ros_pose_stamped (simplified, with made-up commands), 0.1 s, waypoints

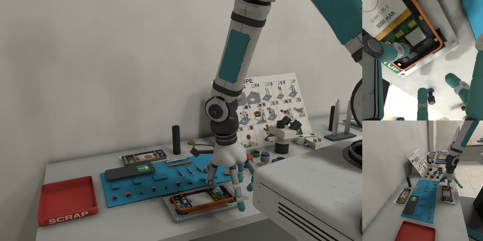R 436 45 38, -2 -15 -99, -14 -98 15, 74, tips 0 -43 145, 111 -36 131, 27 37 147, -27 37 146, -111 -36 131. Base. Camera -197 530 501, 85 -43 -31, -47 -88 -4
pose: {position: {x: 0.4363, y: 0.0448, z: 0.0384}, orientation: {x: 0.995, y: -0.070, z: -0.006, w: 0.076}}
gripper: {position: 0.0739}
thumb: {thumb_x: 0.0000, thumb_y: -0.0431, thumb_z: 0.1452}
index: {index_x: 0.1114, index_y: -0.0362, index_z: 0.1306}
middle: {middle_x: 0.0270, middle_y: 0.0373, middle_z: 0.1469}
ring: {ring_x: -0.0268, ring_y: 0.0370, ring_z: 0.1464}
little: {little_x: -0.1114, little_y: -0.0361, little_z: 0.1306}
base: {forward: 0.0000, left: 0.0000, turn_left: 0.000}

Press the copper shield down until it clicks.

pose: {position: {x: 0.4354, y: 0.0425, z: 0.0358}, orientation: {x: 0.994, y: -0.067, z: -0.008, w: 0.085}}
gripper: {position: 0.0754}
thumb: {thumb_x: 0.0000, thumb_y: -0.0467, thumb_z: 0.1469}
index: {index_x: 0.1136, index_y: -0.0363, index_z: 0.1284}
middle: {middle_x: 0.0267, middle_y: 0.0370, middle_z: 0.1468}
ring: {ring_x: -0.0268, ring_y: 0.0369, ring_z: 0.1465}
little: {little_x: -0.1133, little_y: -0.0366, little_z: 0.1287}
base: {forward: 0.0001, left: 0.0005, turn_left: 0.000}
